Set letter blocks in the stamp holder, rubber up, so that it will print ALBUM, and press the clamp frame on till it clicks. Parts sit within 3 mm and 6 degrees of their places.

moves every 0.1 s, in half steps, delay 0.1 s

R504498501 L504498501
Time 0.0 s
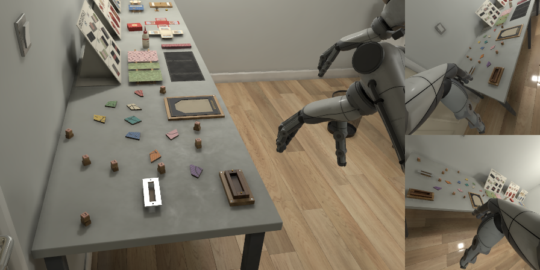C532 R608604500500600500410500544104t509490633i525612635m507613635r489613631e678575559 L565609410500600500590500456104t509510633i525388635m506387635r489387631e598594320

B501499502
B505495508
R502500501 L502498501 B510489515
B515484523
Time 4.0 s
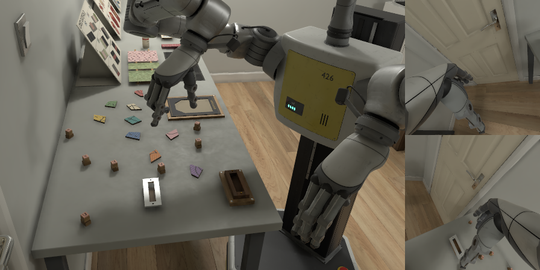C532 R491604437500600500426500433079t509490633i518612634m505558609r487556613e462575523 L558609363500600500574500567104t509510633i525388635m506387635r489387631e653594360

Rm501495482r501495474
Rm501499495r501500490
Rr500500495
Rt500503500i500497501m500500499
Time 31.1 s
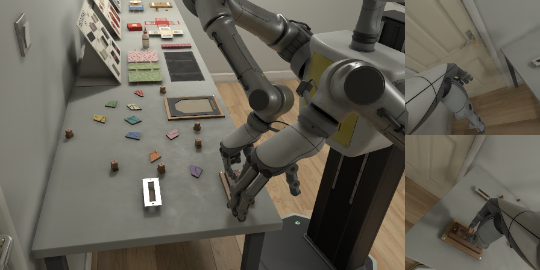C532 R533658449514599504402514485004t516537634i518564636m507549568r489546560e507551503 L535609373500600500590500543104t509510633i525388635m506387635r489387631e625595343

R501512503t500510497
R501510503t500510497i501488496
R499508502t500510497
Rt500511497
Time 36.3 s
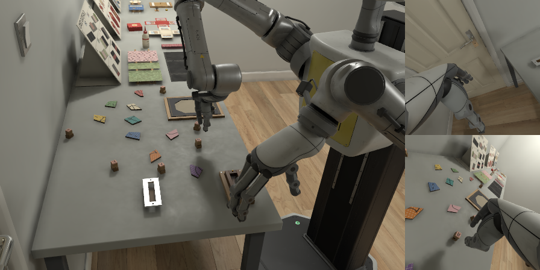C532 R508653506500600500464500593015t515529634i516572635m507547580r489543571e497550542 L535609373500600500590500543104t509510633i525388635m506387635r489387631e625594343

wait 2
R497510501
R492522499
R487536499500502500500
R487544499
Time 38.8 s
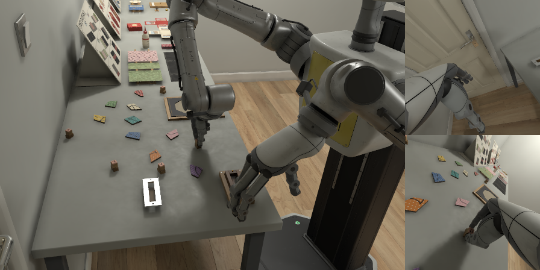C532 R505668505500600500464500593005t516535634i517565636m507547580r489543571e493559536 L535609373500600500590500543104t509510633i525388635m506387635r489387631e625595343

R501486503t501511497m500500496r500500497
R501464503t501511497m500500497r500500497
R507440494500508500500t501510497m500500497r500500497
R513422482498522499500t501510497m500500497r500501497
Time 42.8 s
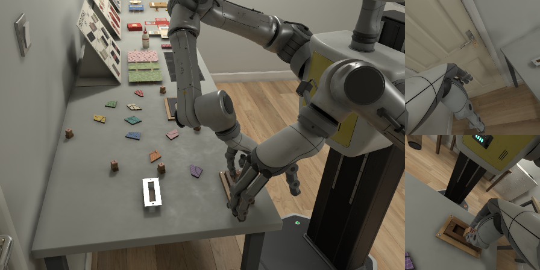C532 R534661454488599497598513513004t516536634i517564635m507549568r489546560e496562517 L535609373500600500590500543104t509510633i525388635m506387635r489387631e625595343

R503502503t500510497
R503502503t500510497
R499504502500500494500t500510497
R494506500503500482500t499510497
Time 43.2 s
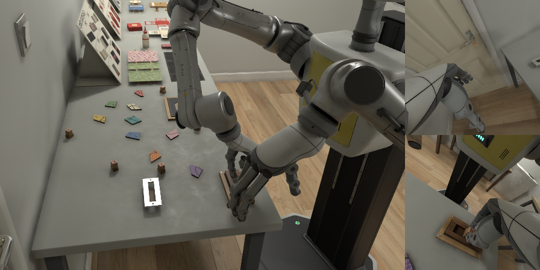C532 R534662454488599497598512513004t516536634i517564635m507549568r489546560e496562516 L535609373500600500590500543104t509510633i525388635m506387635r489387631e625595343

R489508500505502476500t499510497
R494508500502500484500t499510497
R499506497501500492500t499510497
R503504497t499510497
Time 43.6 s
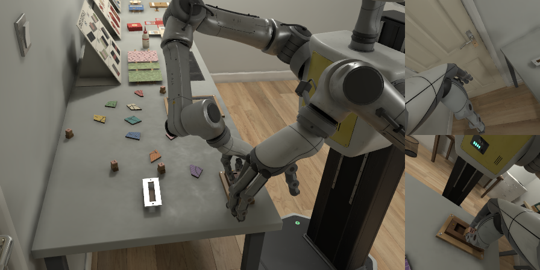C532 R533664453501600499599499513004t516536634i517564635m507549568r489546560e492570518 L534609373500600500590500543104t509510633i525388635m506387635r489387631e625595343

R503502499t499510497
Rt499510497
R499500502t499510497
R501500503t499510497
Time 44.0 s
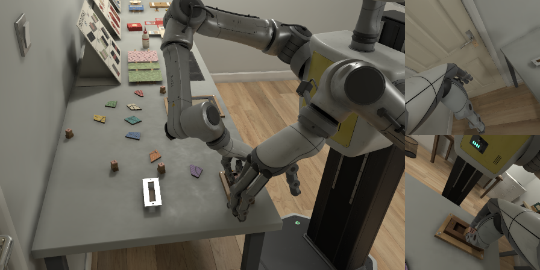C532 R533664453502600500599498513004t516536634i517564635m507549568r489546560e492571517 L535609373500600500590500543104t509510633i525388635m506387635r489387631e625595343

R501500503t499510497
Rt499510497
Rt499510497
Rt499506499i501495499
Rt500501500i500499500
Rt500499500i500501500
hold
Rt500499500i500501500
Rt500499500i500501500
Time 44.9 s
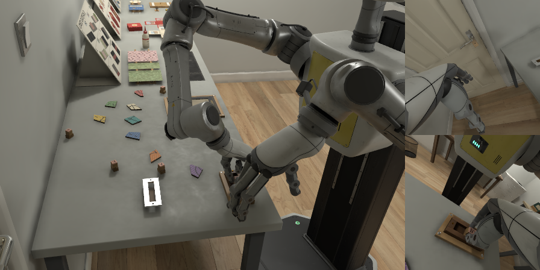C532 R533664453502600500599498513006t516535634i517566635m507549568r489546560e492571517 L535609373500600500590500543104t509510633i525388635m506387635r489387631e625595343

Rt499495500i499504500
hold
hold
Ri500502500m500500502r500499503
Ri500502500m499499508r500499506
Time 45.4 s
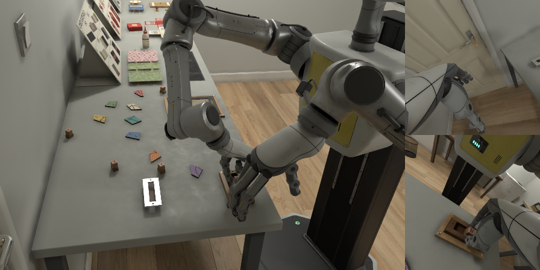C532 R533664453502600500599498513013t515530634i516569635m507549568r489546560e492571517 L535609373500600500590500543104t509510633i525388635m506387635r489387631e625595343

Rm499499505r500499506
R501488503i500501500m500497505r500499506
R501468503t500499500m500498504r500499505
R497450514500502500500m500499504r500499504
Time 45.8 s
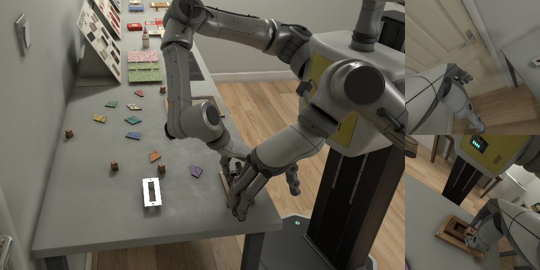C532 R533664453502600500599498513013t515530634i516572635m507547574r489545567e492571517 L535609373500600500590500543104t509510633i525388635m506387635r489387631e625595343

R488440536500506500500
R476448563500514500500m500501502e498458578
R463472591500520500500m500501502
R457494608500522500500
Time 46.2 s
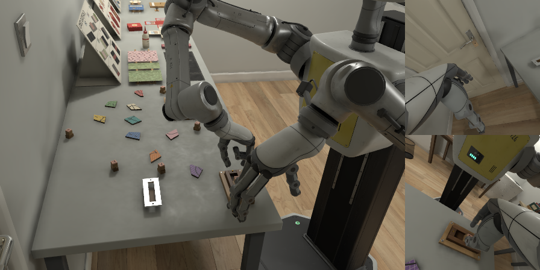C532 R530652462501600499600499506014t515529634i516572635m507546578r489544571e492561535 L535609373500600500590500543104t509510633i525388635m506387635r489387631e625595343

R454502613502522501500m500501502
R455502611502522501500
R455502611502524501500
R454502613502524501500e525500619
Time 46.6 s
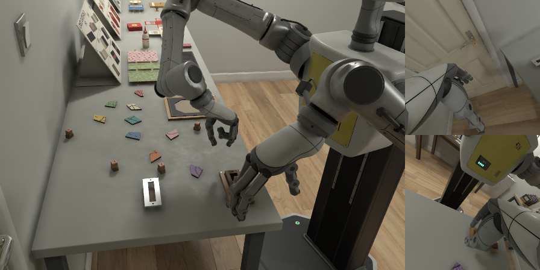C532 R521652482501600498600499491014t515529634i516572635m507547580r489544571e493561555 L534609373500600500590500543104t509510633i525388635m506387635r489387631e625595343

R456502614503524499500e530514623
R454500613503522499500e537524621
R454502613504522501500e544526613
R458502604504522501500e547528602
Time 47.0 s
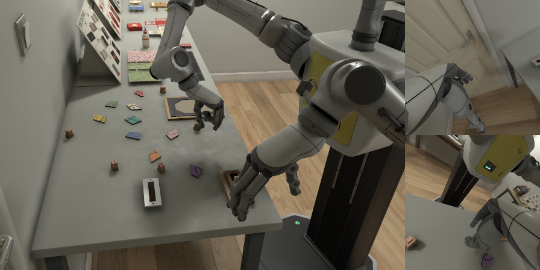C532 R512652506501600498597499474014t515529634i516572635m507547580r489544571e500563583 L535609373500600500590500543104t509510633i525388635m506387635r489387631e625595343

R464502589504520501500e542524580
R472502568503514499500
R479500548503510499500
R489500528
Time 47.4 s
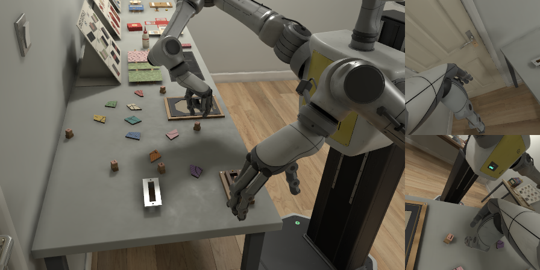C532 R503653526501600499592499460014t515529634i516572635m507547580r489544571e511568604 L535609373500600500590500543104t509510633i525388635m506387635r489387631e625595343

R495500513502502501500
R500500506
R501498503
hold
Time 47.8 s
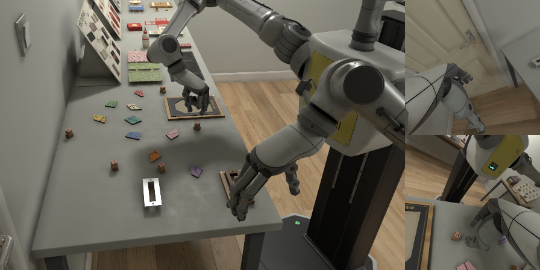C532 R502653529500600499591499458014t515529634i516572635m507547580r489544571e512568605 L534609373500600500590500543104t509510633i525388635m506387635r489387631e625594343

hold
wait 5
R505510504
R507522509
R509536516
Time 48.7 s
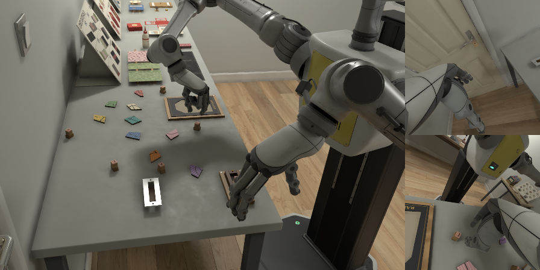C532 R502654529500600500591500458014t515529634i516572635m507547580r489544571e512568605 L534609373500600500590500543104t509510633i525388635m506387635r489387631e625594343

R508544518
R506544513e493522502
R502538505e489524496
R502530501
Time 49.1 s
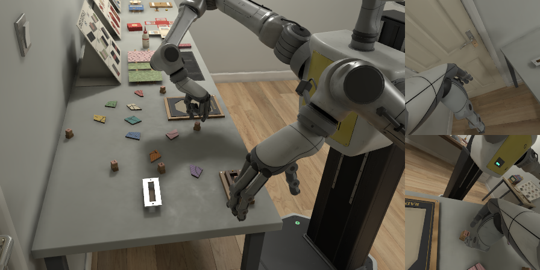C532 R504663532501600500591499458014t515529634i516572635m507547580r489544571e511572606 L534609373500600500590500543104t509510633i525388635m506387635r489387631e625595343

R502518501
R502508501
R502502501
hold
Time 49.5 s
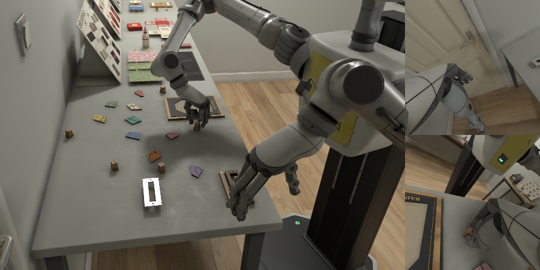C532 R503667532501600500591499458014t515529634i516572635m507547580r489544571e510574605 L534609373500600500590500543104t509510633i525388635m506387635r489387631e625595343

hold
Rt500503500i500497500
Rt501504500i500495500
hold
Rt500503500i500495500
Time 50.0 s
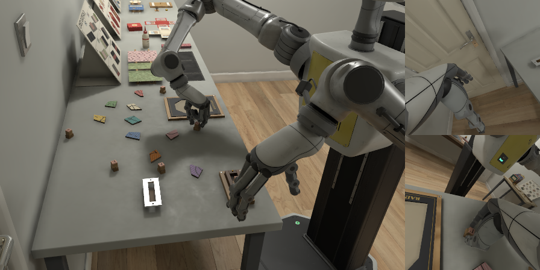C532 R504668532500600500591500458010t516532634i516569636m507547580r489544571e510574605 L534609373500600500590500543104t509510633i525388635m506387635r489387631e625595343

Rt500503500i500495500
Ri501495500
Rt501503500i501495500
Rt500501500i501497499
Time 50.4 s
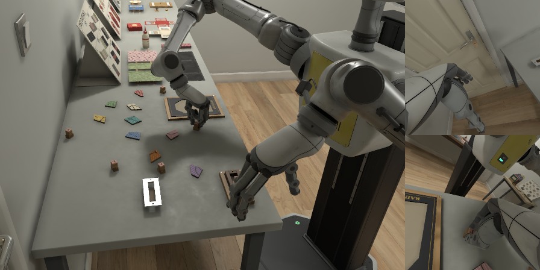C532 R504668532500600500591500458005t516534634i517564636m507547580r489544571e510574605 L534609373500600500590500543104t509510633i525388635m506387635r489387631e625595343

Rt501506498i501494497m500500498r500500499
Rt501510497i501490496m500500496r500500497
R502488501t501511497
R502464501t501511497m500500497r500500497
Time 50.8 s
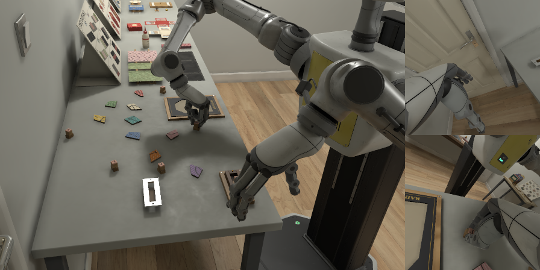C532 R504667532500600500591500458004t516535634i517563635m507547577r489544569e510574605 L534609373500600500590500543104t509510633i525388635m506387635r489387631e625595343

R505442493499492502500t501510497m500500497r500500497
R508426484501478503500t501510497i502490497m500500497r500500497
R513434471502458501500t501510497m500500497r500501497
R519460456502440501500t501510497m500500497r500501497
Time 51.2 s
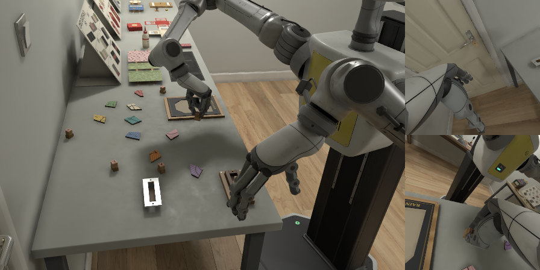C532 R504655530499600500595501469003t516536634i517563635m507547574r489544565e512571605 L535609373500600500590500543104t509510633i525388635m506387635r489387631e625595343

R522482448502428501500e440482406
R522492448501426503500t501510497m500500497r500501497e443482397
R522494448499426502500e450486397
R523494451499426502500t501509497m500500497r500501498e457490395
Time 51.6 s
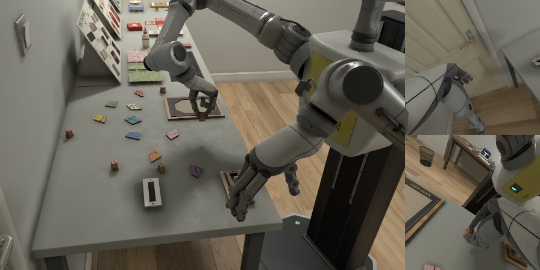C532 R509651518498600499596503527003t516536634i518563635m507547570r489546561e499566583 L534609373500600500590500543104t509510633i525388635m506387635r489387631e625595343

R523494451499426504500
R523494451499426504500t501510497m500501498r500501499
R521494450499426502500
R521494450499426502500
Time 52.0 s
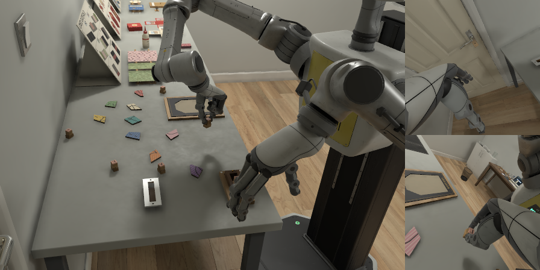C532 R513650507497600496567505574004t516536633i518563635m507548568r489547560e492564563 L535609373500600500590500543104t509510633i525388635m506387635r489387631e625594343

R521496450497426501500e492486403
R521496450496426500500e499484408
R521498450497426501500
R521500452497426503500
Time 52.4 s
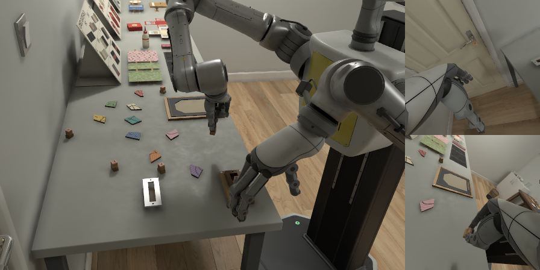C532 R517649497499600494525506597004t516536633i518563635m507548568r489547560e491562548 L535609373500600500590500543104t509510633i525388635m506387635r489387631e625594343

R521502452496426500500
R521504452496428500500
R521506452496428500500e514492435
R521506452496426499500e516490442
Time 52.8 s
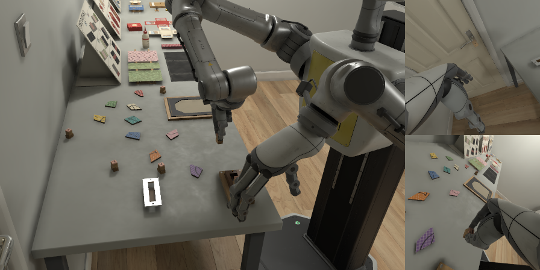C532 R521651486503600492471508595004t516536633i518563635m507548568r489547560e493561531 L535609373500600500590500543104t509510633i525388635m506387635r489387631e625594343

R519504450496426499500
R521506452496426499500
R519506451496426499500
R519506451496426499500
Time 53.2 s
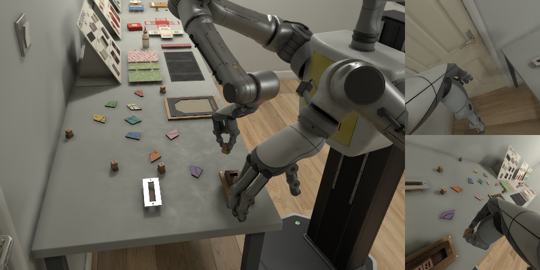C532 R525652475509599494425511565004t516536633i518563635m507548568r489547560e496559520 L535609373500600500590500543104t509510633i525388635m506387635r489387631e625594343

R521506450496426499500e512494475
R521506450497426497500
R520504454499432497500
R515504461498442499500
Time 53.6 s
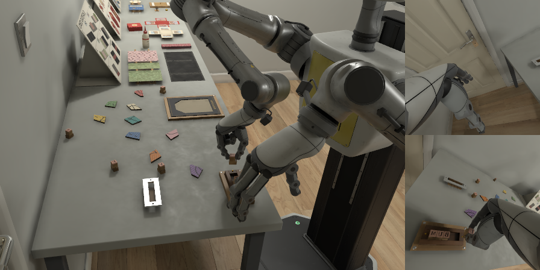C532 R530654464513599499402513516004t516536633i518563635m507548568r489547560e498558514 L535609373500600500590500543104t509510633i525388635m506387635r489387631e625594343

R511502472498458499500
R509502482497472497500
R505500491497484497500
R501500498498492499500
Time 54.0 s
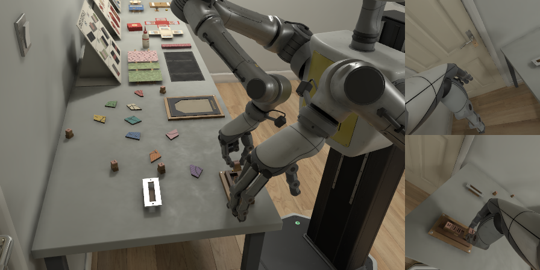C532 R532654458514599503402514487004t516536633i518563635m507548568r489547560e498559513 L535609373500600500590500543104t509510633i525388635m506387635r489387631e625594343

hold
hold
hold
R501498503
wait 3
R500498504
hold
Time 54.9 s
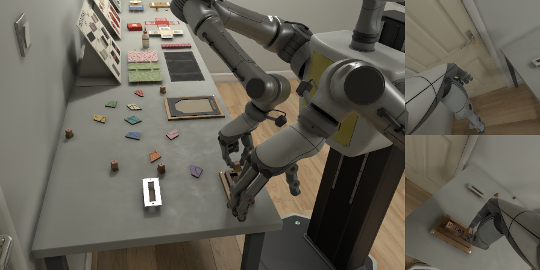C532 R532655457514599503402514486004t516536633i518563635m507548568r489547560e498559513 L535609373500600500590500543104t509510633i525388635m506387635r489387631e625594343

hold
hold
hold
R500506500501502503500
R501512498502506505500
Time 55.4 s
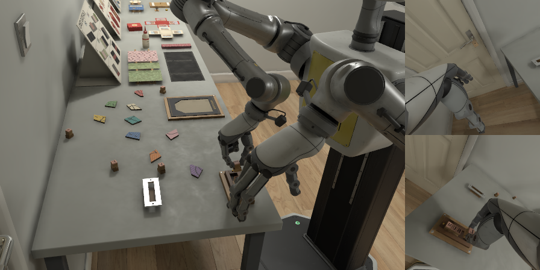C532 R532655458514599503402514486004t516536633i518563635m507548568r489547560e498559514 L535609373500600500590500543104t509510633i525388635m506387635r489387631e625594343

R501516498502506505500t503510498i501490497
R500518500t503510498
R501518503t503510498
R501514503t503510497
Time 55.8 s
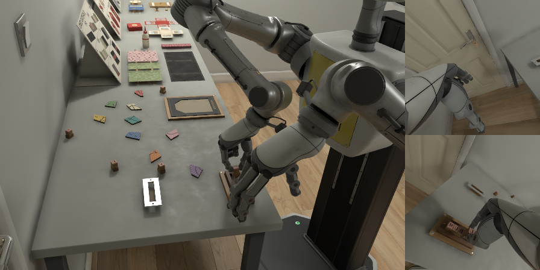C532 R531658457511599504401511489004t516536634i517563636m507548568r489547560e499561509 L535609373500600500590500543104t509510633i525388635m506387635r489387631e625594343

R501510503t503510497
R501508503t503510497
R499506502t503509497
R497504501t503509497
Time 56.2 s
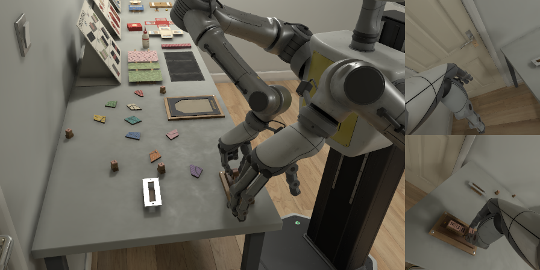C532 R531661457511599504401511489004t516536634i517563636m507548568r489547560e499563508 L535609373500600500590500543104t509510633i525388635m506387635r489387631e625594343

Rt503509497
R501502503499500502500t503509497
R507504505497500514500t503509497
R511506504495500524500t503510497
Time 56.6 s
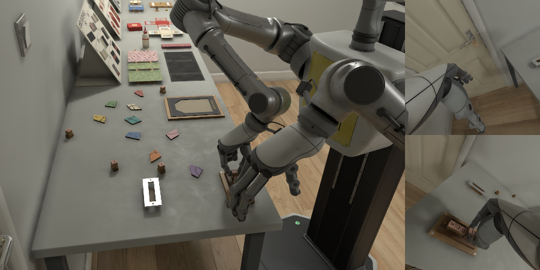C532 R531662457509599503401510489004t516536633i517563636m507548568r489547560e498563508 L535609373500600500590500543104t509510633i525388635m506387635r489387631e625594343

R512508502497500520500t503510498
R509508499498500512500t503509498
R503506499t503509497
R502502501t503510497
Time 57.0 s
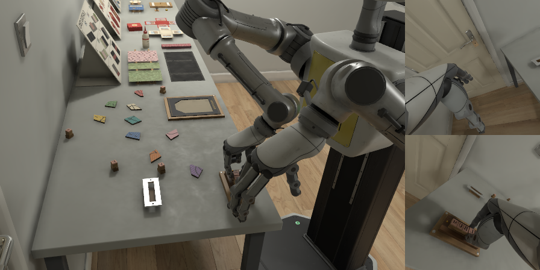C532 R532664457497600501401497489004t516536634i517563636m507548568r489547560e503564499 L535609373500600500590500543104t509510633i525388635m506387635r489387631e625594343

R502500501t503510497
R502500501t503509497
Rt503509497
R501500503t503509497
